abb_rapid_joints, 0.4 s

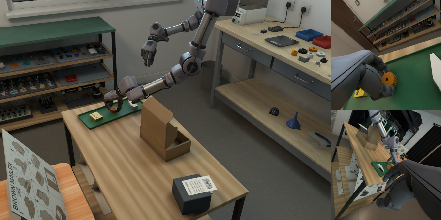R joints -24 25 96 -100 58 92, 292 -191 915, 11 23 -97, 41 88 25, 47, tips 15 16 125, 23 78 126, 5 78 126, -11 40 66, -27 38 59. L joints 11 4 53 -135 39 114, 506 135 805, 5 -4 -100, -80 60 -6, 34, tips 15 -21 124, 23 -71 125, 5 -70 125, -12 -42 56, -27 -39 51. Torso joints 624. Base. Camera 438 1592 1742, -12 -83 -54, -99 11 4
T_ROB_R: MoveAbsJ [-23.6,25.5,96.3,-100.2,57.5,92.3], vmax, fine, tool0;
T_ROB_R: g_MoveTo 46.9;
T_ROB_R: Set_thumb [15.2,16.0,124.8];
T_ROB_R: Set_index [23.3,77.9,125.5];
T_ROB_R: Set_middle [5.0,77.7,125.8];
T_ROB_R: Set_ring [-11.3,40.1,65.6];
T_ROB_R: Set_little [-27.1,37.7,59.1];
T_ROB_L: MoveAbsJ [11.3,4.1,53.3,-134.8,39.1,114.0], vmax, fine, tool0;
T_ROB_L: g_MoveTo 34.4;
T_ROB_L: Set_thumb [15.0,-21.3,124.0];
T_ROB_L: Set_index [22.7,-71.2,125.0];
T_ROB_L: Set_middle [5.0,-70.1,125.1];
T_ROB_L: Set_ring [-11.7,-42.2,56.1];
T_ROB_L: Set_little [-27.5,-39.0,51.5];
Set_torso [624.1];
Set_base [0.0,0.0,0.0];

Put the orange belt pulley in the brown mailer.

T_ROB_R: MoveAbsJ [-23.6,25.3,96.3,-100.4,57.6,92.3], vmax, fine, tool0;
T_ROB_R: g_MoveTo 47.2;
T_ROB_R: Set_thumb [15.1,15.9,124.8];
T_ROB_R: Set_index [23.2,78.4,125.9];
T_ROB_R: Set_middle [5.0,77.8,125.8];
T_ROB_R: Set_ring [-11.5,40.1,65.7];
T_ROB_L: MoveAbsJ [9.1,6.8,67.1,-142.8,52.1,125.6], vmax, fine, tool0;
T_ROB_L: g_MoveTo 19.3;
T_ROB_L: Set_thumb [17.0,-38.2,120.0];
T_ROB_L: Set_index [21.7,-63.8,123.8];
T_ROB_L: Set_middle [5.0,-61.4,122.2];
T_ROB_L: Set_ring [-11.5,-41.9,56.2];
T_ROB_L: Set_little [-27.2,-38.8,51.6];
